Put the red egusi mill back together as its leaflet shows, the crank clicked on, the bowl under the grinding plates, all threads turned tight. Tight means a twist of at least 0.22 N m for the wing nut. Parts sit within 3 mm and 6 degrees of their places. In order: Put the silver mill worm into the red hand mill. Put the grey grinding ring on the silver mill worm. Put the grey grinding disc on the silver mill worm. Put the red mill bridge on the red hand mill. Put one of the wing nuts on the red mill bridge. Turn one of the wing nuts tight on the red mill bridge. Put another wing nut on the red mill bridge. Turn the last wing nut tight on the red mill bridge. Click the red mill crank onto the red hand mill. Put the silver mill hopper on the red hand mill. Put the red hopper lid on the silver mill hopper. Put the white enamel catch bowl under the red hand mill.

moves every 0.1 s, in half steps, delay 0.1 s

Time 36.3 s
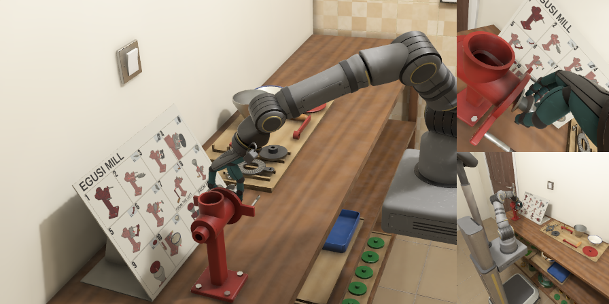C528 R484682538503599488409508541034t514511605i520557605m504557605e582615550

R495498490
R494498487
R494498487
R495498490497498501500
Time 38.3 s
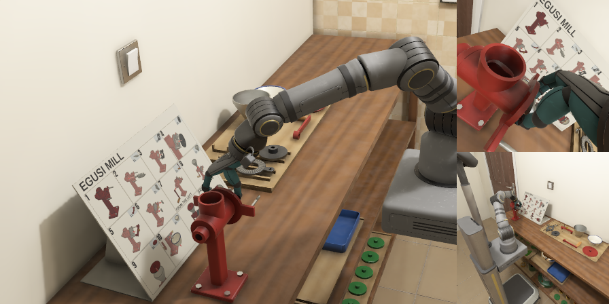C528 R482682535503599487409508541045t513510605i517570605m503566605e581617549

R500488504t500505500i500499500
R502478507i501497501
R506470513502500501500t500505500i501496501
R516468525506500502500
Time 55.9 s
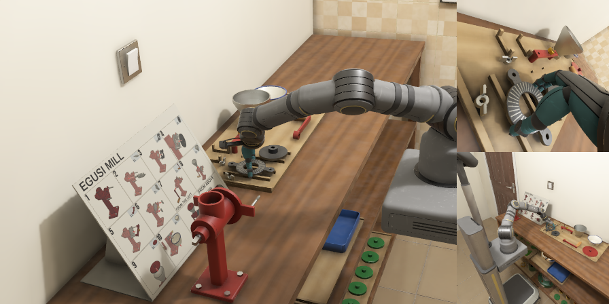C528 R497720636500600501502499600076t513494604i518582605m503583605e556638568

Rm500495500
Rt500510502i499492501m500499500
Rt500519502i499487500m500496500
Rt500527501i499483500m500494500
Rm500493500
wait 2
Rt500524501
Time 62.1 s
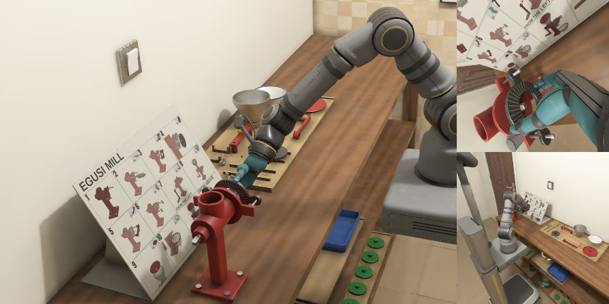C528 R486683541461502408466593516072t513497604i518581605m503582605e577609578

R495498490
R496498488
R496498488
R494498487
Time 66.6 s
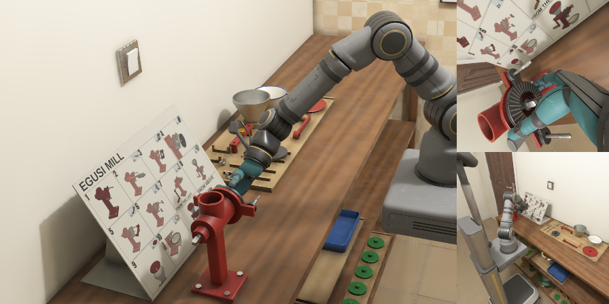C528 R483683535461502408466593516081t513489603i518589604m504590605e575611576

R530502584511500493500
R535506607521502489500
R536510620532502484500
R537514629540504479500
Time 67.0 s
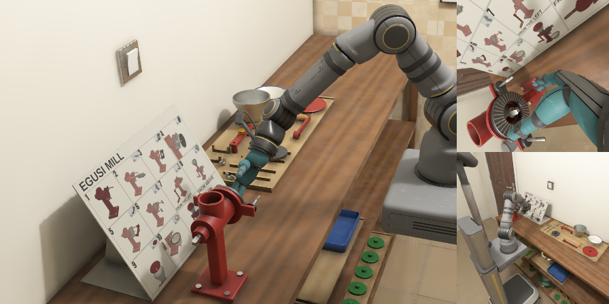C528 R489684551461512409471593525081t513489603i518589604m504590605e580607580

R534516632545504476500
R532518636548504473500
R531520633548504473500
R531520633550504474500
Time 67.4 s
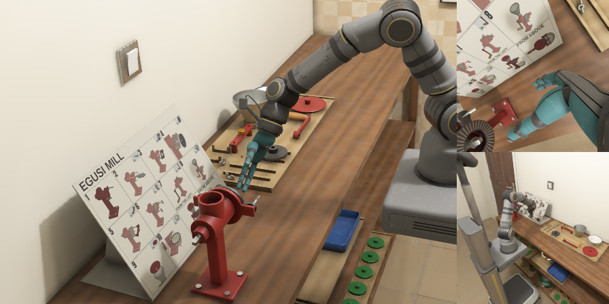C528 R495688574463541417485586549081t513489603i518589604m504590605e583605581

R531518633550504474500e489508489
R529518633550504474500e482512487
R529520633550504474500e473516486
R530522631550504474500
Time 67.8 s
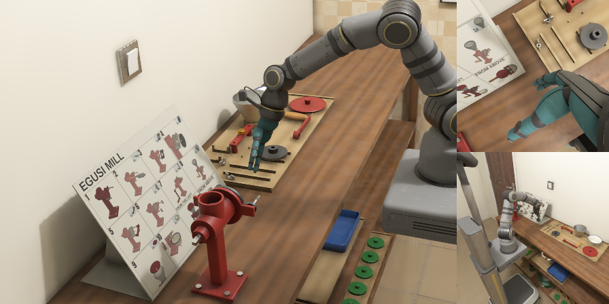C528 R501692598469569434498569572081t513489603i518589604m504590605e580607579

R530522631550504474500
R530522631550504474500
R527522632550504474500
R528522630550504474500
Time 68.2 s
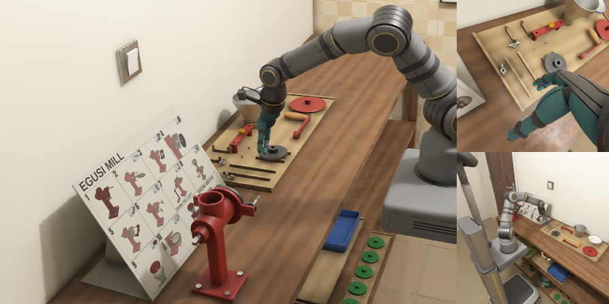C528 R506696619479587455508548588081t513489603i518589604m504590605e576610578

R528524630550504474500
R527522621548502475500
R523522609543502478500
R517516585534502483500
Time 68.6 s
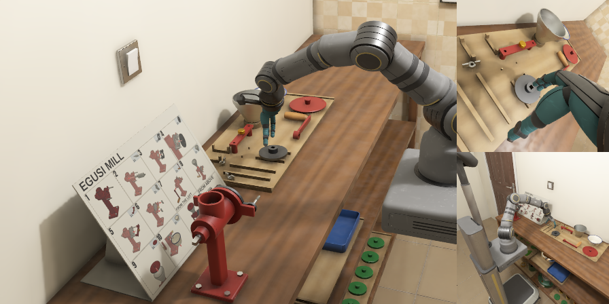C528 R512701645495599486516515598081t513489603i518589604m504590605e565620577

R513512563526502488500
R508508535
R503504516
hold
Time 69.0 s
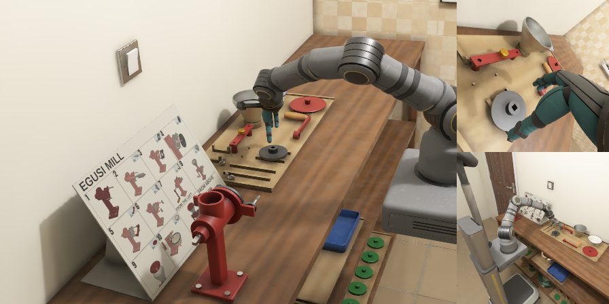C528 R515703655502600499518500598081t513489603i518589604m504590605e562625577

R499500502
hold
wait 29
R502506501t500510501i499489501m500494500
R500516500502498501500t500516501i499484501m500489500
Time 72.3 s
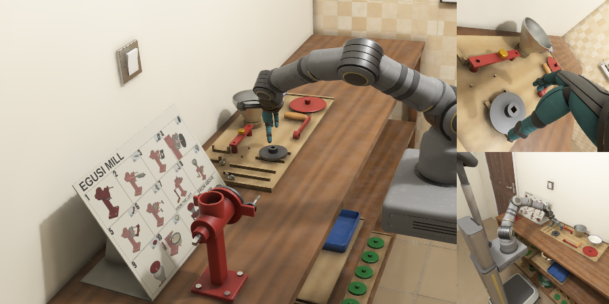C528 R514704656501600500517500598081t513491603i518587604m504589605e561625577

R500530500t500516501i500484501m500488500
R500540500501498503500t500513500i500488500m500488500
R502544501t500506500i500494500m500488500
R502544501i500498500m500499500
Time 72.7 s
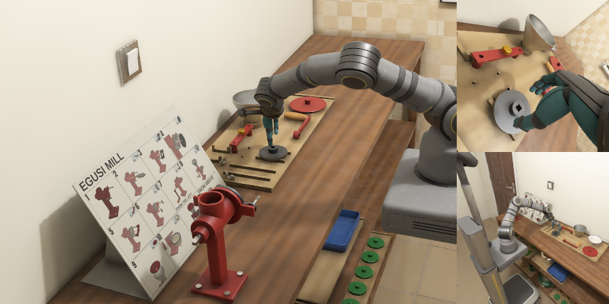C528 R514710656501600500516499599051t513508604i518570605m504574605e560628577

R500536500t500508500i500495500m500499500
R500530500t500503500i500498500m500498500
R499518502t500504500i500497500m500497500
R501512503t500510499i500493500m500494500
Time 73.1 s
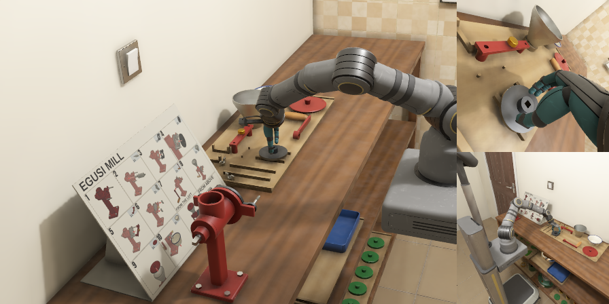C528 R514716655500600501516499599044t513512604i518567605m504571605e558631577

Rt500499500i500501500m500497500
hold
R500500500
hold
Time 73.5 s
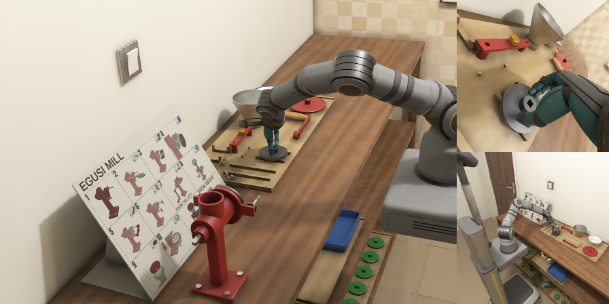C528 R514716656500600501516499599042t513513604i518567605m504568605e558631577

hold
Rt500499500
hold
Rt500505500i500495500m500495500
Rt500505500
Rm500495500
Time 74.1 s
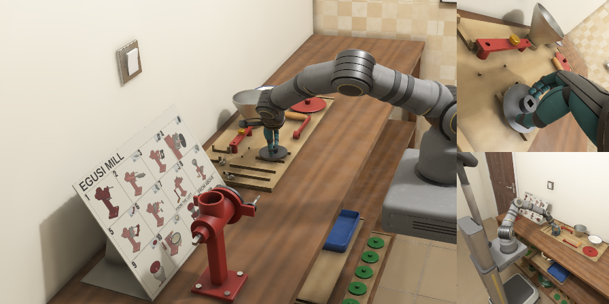C528 R514716655500600501516499599038t513514604i518564605m504565605e558631577

Rt500504500i500496500m500495500
Rt500504500i500496500m500495500
Rt500504500i500496500m500495500
Rt500504500i500496500m500495500
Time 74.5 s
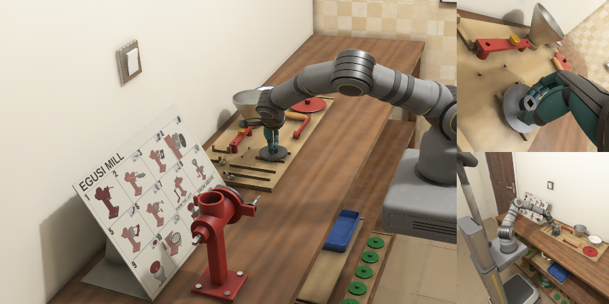C528 R514716655500600501516499599028t513519604i518560605m504559605e558631577

Rt500504500i500496500m499495500
Rt500504500i500496500m499500500
Rt500504500i500501500
Rt500509498i500495499m500496499
Rt501518494i500488496m501492497
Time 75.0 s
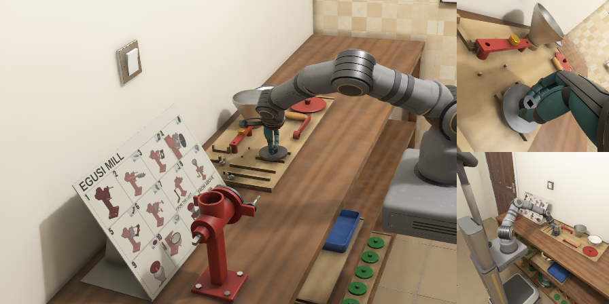C528 R514716655500600501516499599024t513522605i518558605m503558606e558631577

Rt501519494i499486496
Rt502519494i499486496m501491497
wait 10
R502496501
R502490501
R500478496497500501500
R497462486494500504500t502521493
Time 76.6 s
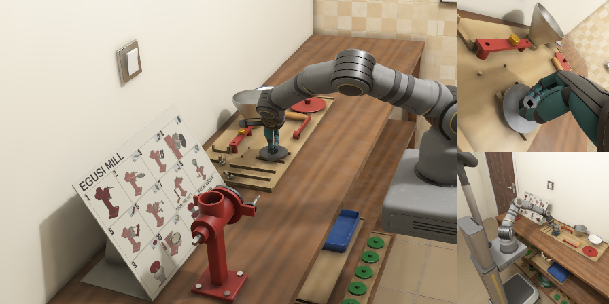C528 R514716655500600500516500599021t513523604i518556605m504556605e558630577

R493452467486498508500t502523491i499485495m500491497
R489442445479498511500t503526489i499483494m500490496
R482444418468496518500t503527489i499482494
R477452395458498521500
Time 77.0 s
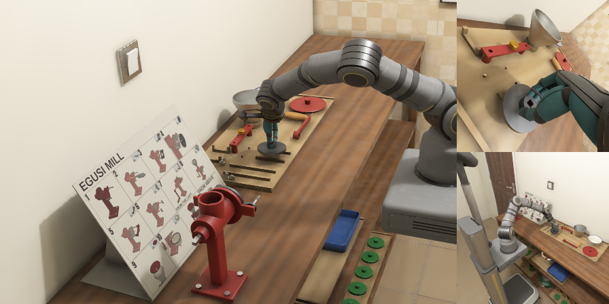C528 R513709650496600494515507599020t513523604i517556605m503556605e562624577

R475460379452496525500
R472466370450496526500
R471466367447496527500
R471468367447496527500
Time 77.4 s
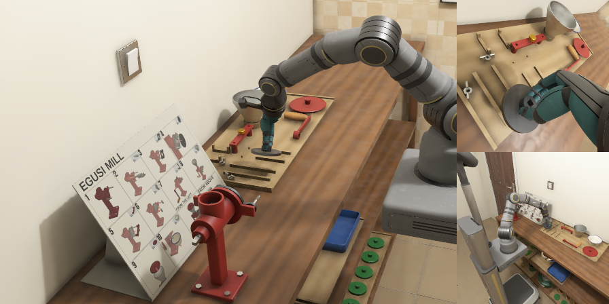C528 R508701626481592465510537592020t514524604i517556605m503556605e574611578

R470468369447496527500
R471470367447496527500
R471470367447496527500
R471470367447496527500
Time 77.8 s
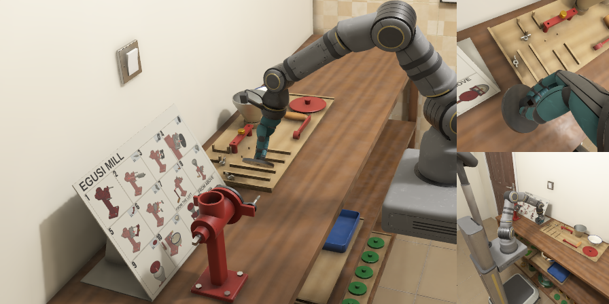C528 R503696605470575441501562579020t514524604i517556605m503556605e580607580

R471470367447496527500t501526490i500481493e516492504
R469472367446496529500
R469472367446498529500
R469472367447498527500
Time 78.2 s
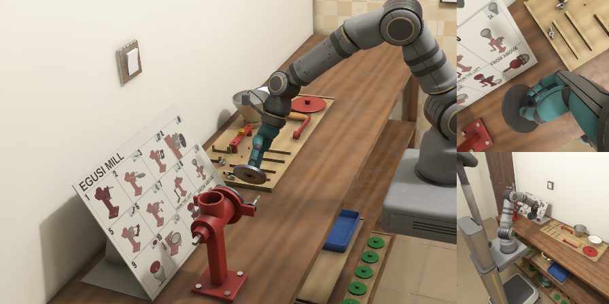C528 R496690577461544419485584552020t513524604i518556605m503556605e584605581

R471474372450498526500
R473478383455498524500
R477482408463498520500
R482486434473498515500
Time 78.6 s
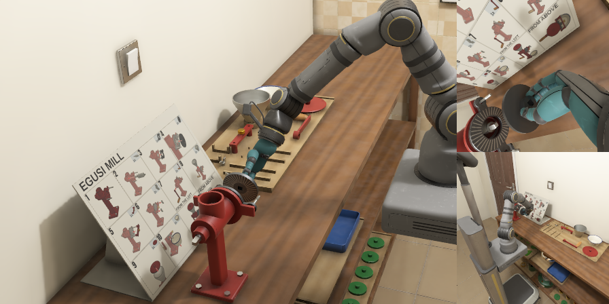C528 R491685555458513410471592526020t512524604i518556605m503557606e581606582

R489490460481500510500t504525490i499482493m501488496
hold
hold
hold
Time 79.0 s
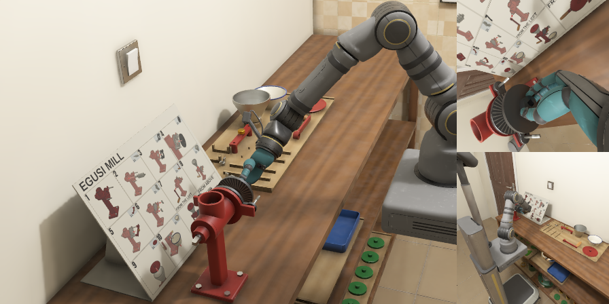C528 R489683548458501409466592517020t512524604i519556605m503557606e579607581

R500498500
R499498497499500497500t505526490
R496498492
R495498490498500495500
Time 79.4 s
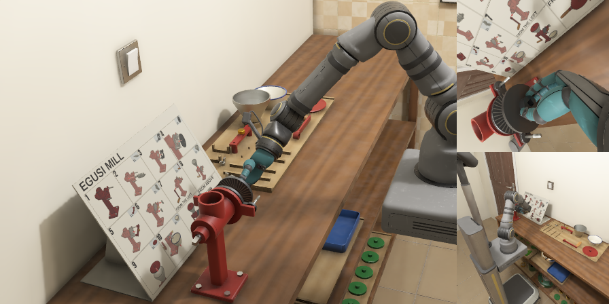C528 R489683547458501409467593516020t513524604i519556605m503556606e579607581

R493496489
R493496489497502497500
R493496489
R495496490499502497500
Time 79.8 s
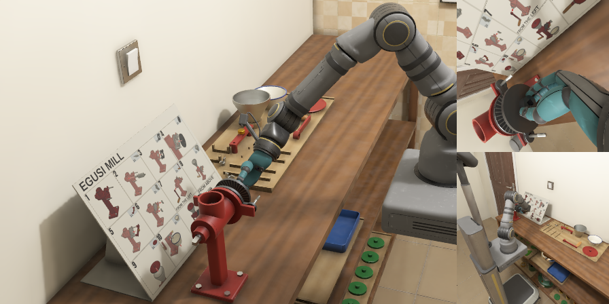C528 R488683545458501409469594516020t513524604i519556605m503556606e579608581

R495496490499502497500
R495496490
R494498487499500497500
R493498489
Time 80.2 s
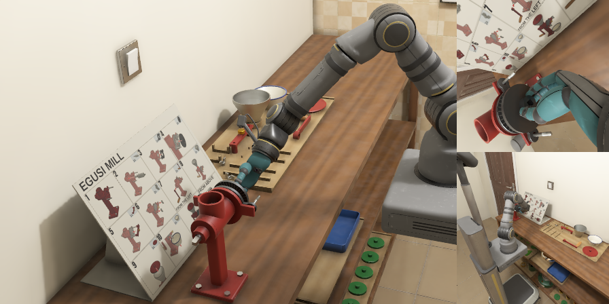C528 R487682542457501410470594515020t513524604i519556605m503556606e578608580

R495498490
R495498490
R495498490
R495498490
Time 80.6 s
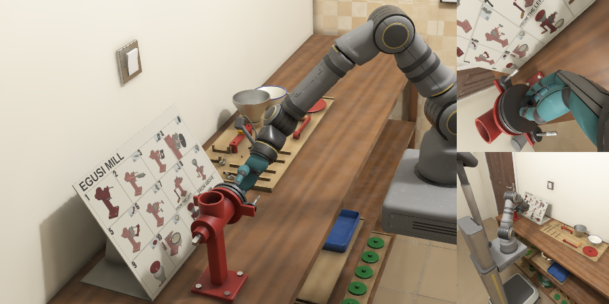C528 R486683540457501410471594515020t513524604i519556605m503556606e578609579

R495498490
R495496490
Rt505526489
hold
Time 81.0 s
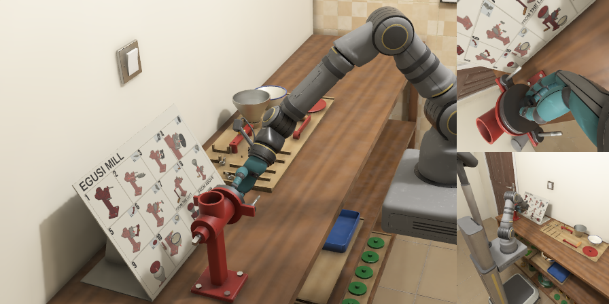C528 R485683538457501410471594515020t513524604i519556605m503556606e577609579

hold
R500498500t503517494i498488496m500493497
Rt500504499i500497499m500498499
Rt499499500i501500500m500501500
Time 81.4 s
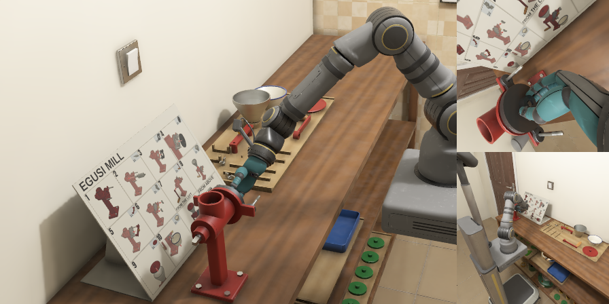C528 R485683538457501410471594515021t514524604i518557605m503557605e577609579

Rt499498500i501501500m500501500
Rt499498500i500501500m500502500
Rt500497500i500502500m500502500
Rt500493500i499506500m500506500
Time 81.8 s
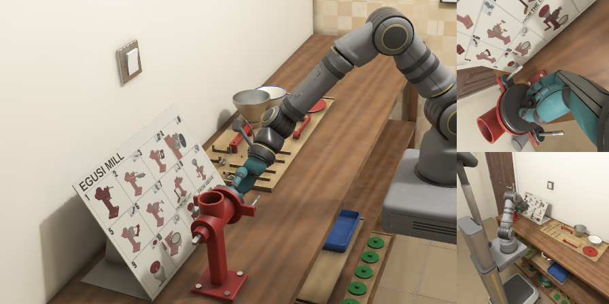C528 R485682538457501410471594515025t513522604i519559605m503559606e577609579

Rt500490500i499510499m501509499
R501500503t500492500
Ri499503500m500503500
hold
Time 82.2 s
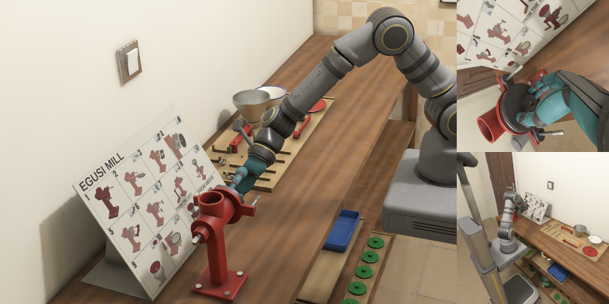C528 R485683538457501410471594515043t513512604i518568605m503567605e577609579

Rm500499500
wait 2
R501498503
R504498508
R506500517
R514500537502498501500
R518502560507496503500
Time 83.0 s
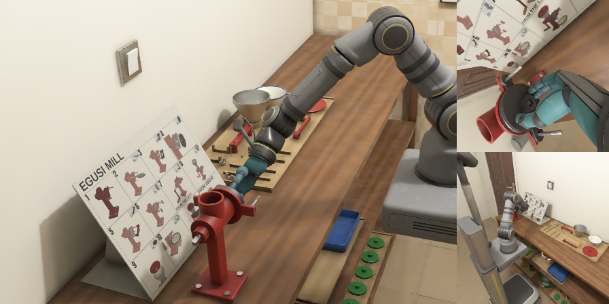C528 R486683540457501410471594515043t513512604i518567605m504567605e577609579

R520504589516490504500
R516506611524486505500
R512510626535478504500
R507512635542474507500e492506516
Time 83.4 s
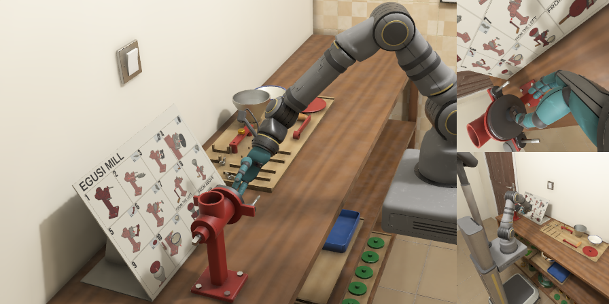C528 R489684555462510408467592523043t513512604i518567605m504567605e579608583

R505514641548472509500
R502514642550470510500
R503514640550470508500
R501516639550470508500
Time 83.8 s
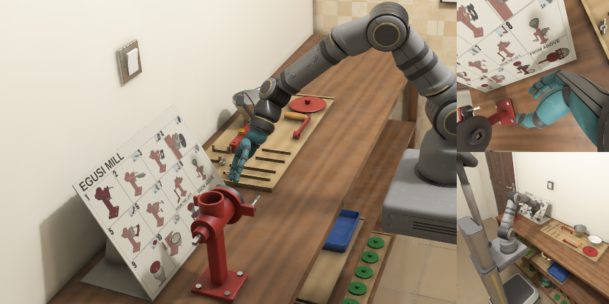C528 R490687576475531408459582539043t513512604i518567605m504567605e577609586

R502516637548472508500
R502516637548472509500
R504514638550470510500
R504516638550470510500
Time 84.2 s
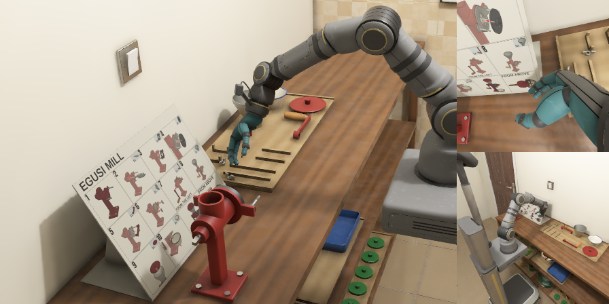C528 R491690601489557418446566553043t513512604i518567605m504567605e573613591

R504516636550470508500
R505518634550472508500
R503516634550472510500
R505516634550472510500
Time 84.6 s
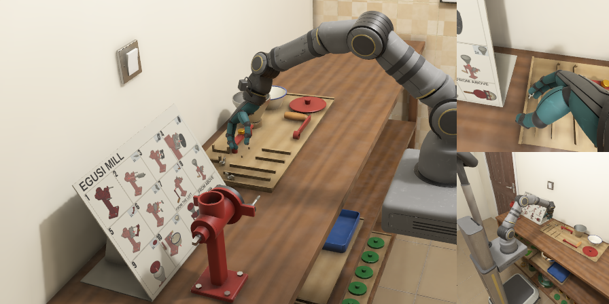C528 R492695628500581441431543559043t513512604i518567605m504567605e569618599

R505516634550470510500
R505518634550470510500e490534539
R505520634550470510500
R505520630548472509500
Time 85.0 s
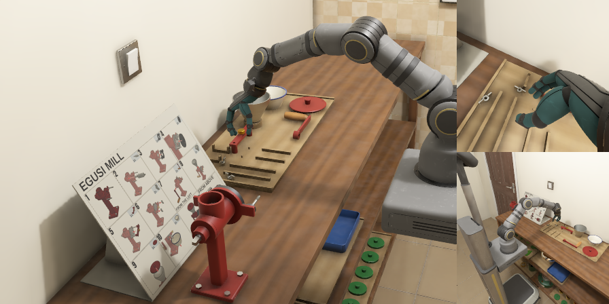C528 R493698653503595468419521554043t513512604i518567605m504567605e568625606

R505518617544476508500
R505514600538480508500
R504510574529484507500
R503506550519490505500
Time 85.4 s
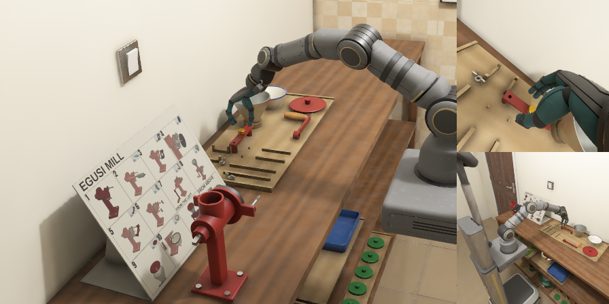C528 R493701674501600493411504545043t513512604i518567605m504567605e568630614

hold
R501502509504498501500
hold
hold
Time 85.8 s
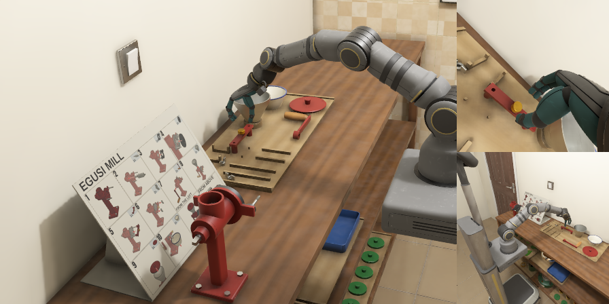C528 R494702679500600499409500541043t513512604i518567605m504567605e569631615

hold
hold
hold
R501500498
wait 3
R497506501t500501500i500499500m500499500
R497516501t500505500i500495500m500495500
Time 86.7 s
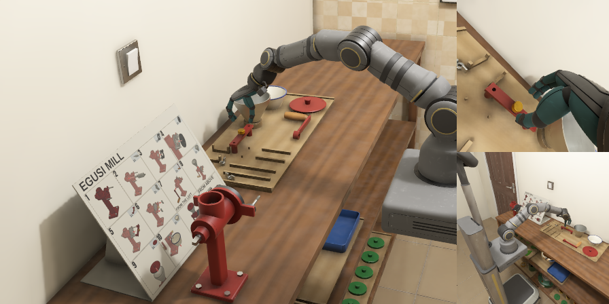C528 R494702679500600500409500541043t513512604i518567605m504567605e569631615

R495530502
R495538502501498498500t500503500i500498500m500499500
R495544502t500511498i500493498m500497499
R497546501t499500500i500499500m500499500
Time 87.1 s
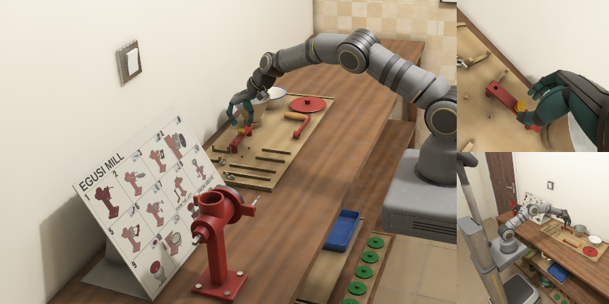C528 R493707679500600500409500541034t513516604i518563605m504563605e568634616

R500540500t500509499i500493499m500496500
R500530500t500496501i500502501m500500501
R500518500t500497501
R500510500
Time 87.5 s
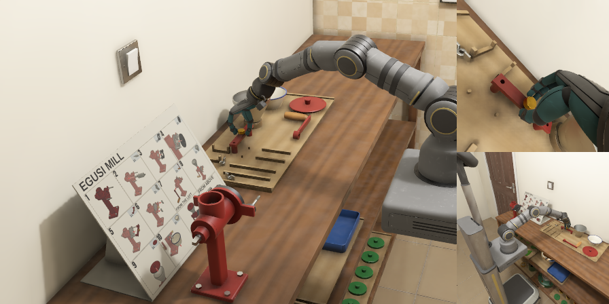C528 R493714679501600500409501541025t513522604i518558605m504560605e567637618

R500504500
hold
hold
hold
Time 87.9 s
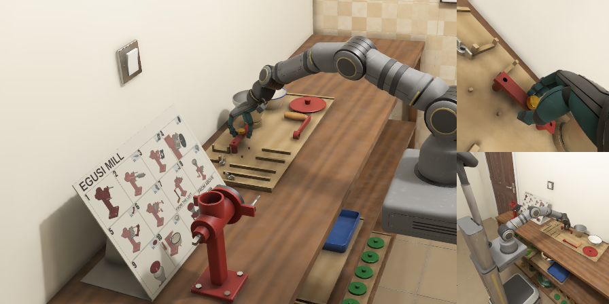C528 R493715679501600500409501541032t513517605i518561605m504562605e567638618

Rt500506500i500495500m500495500
hold
Rt500506500i500495500m500494500
Rt500505500i500495500m500494500
Rt500504500i500494500m500494500
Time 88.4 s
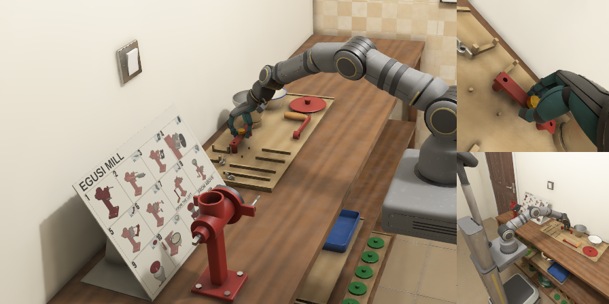C528 R493715679500600500409501541022t513523605i518557605m504557606e567638618

Rt500500499i500499500m500499500
Rt501511497i500494498m500497498
Rt502521492i499488495m500494496
Rt503528488i499483493m500490495
Rm500491496
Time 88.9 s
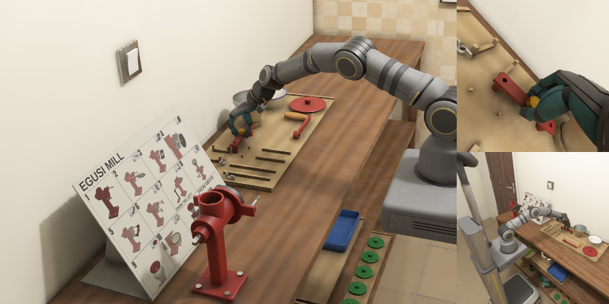C528 R493715679501600500409501541018t513524604i518554605m504555605e567638618

Ri500483493m500490496
Rt502526489
hold
hold
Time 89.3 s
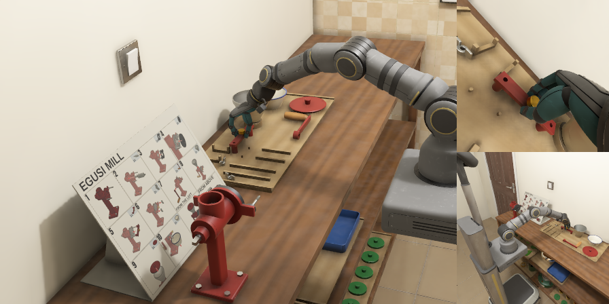C528 R493716679501600500409501541016t513525604i519554605m503554605e567638618

hold
hold
R500494500
R500490500
R500478496498502499500
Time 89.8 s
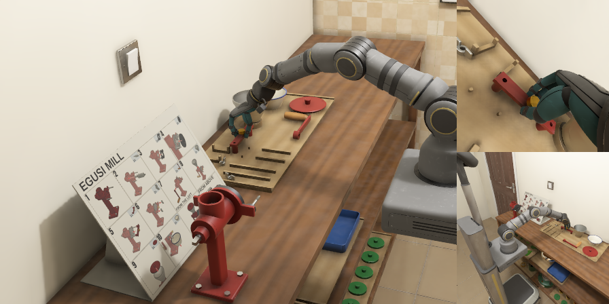C528 R493716679501600500409501541016t513525604i519554605m503554605e567638618

R500464487496504499500
R500452470489510496500
R501446447479516492500
R499448423470522489500
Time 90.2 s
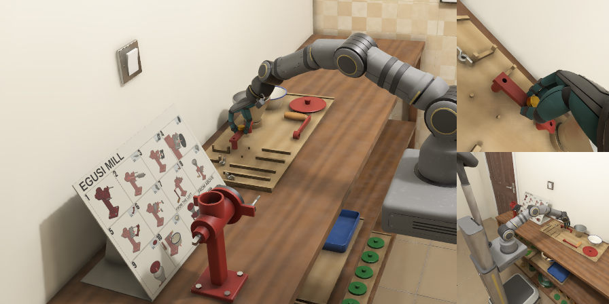C528 R493709676502600496410504544016t512525604i519554605m503555605e566633614

R499456401461528485500
R500466387455534483500
R501472379451536482500
R500476376451538482500
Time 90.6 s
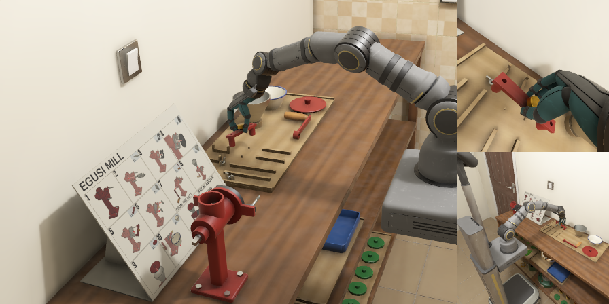C528 R492702658507596472420522556016t512525604i519554605m503555605e565627605

R500476376449536481500
R501476377449538481500t504526489m501490496e497482458
R501476377449536481500
R501476377449536481500
